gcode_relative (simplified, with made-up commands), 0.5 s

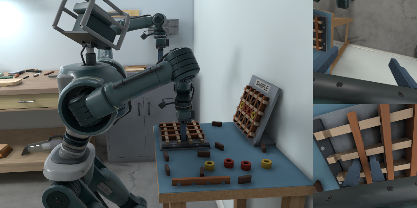R 372 18 27, 0 1 -100, 0 100 1, 21. L 307 394 281, 0 0 -100, 0 100 0, 110. Base. Camera 235 -1035 491, 3 96 -29, 100 -4 -3

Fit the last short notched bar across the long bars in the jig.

T1 G91 G1 X-0.6 Y-9.4 Z36.1 A0.5 B0.2 C0.0 S17.4
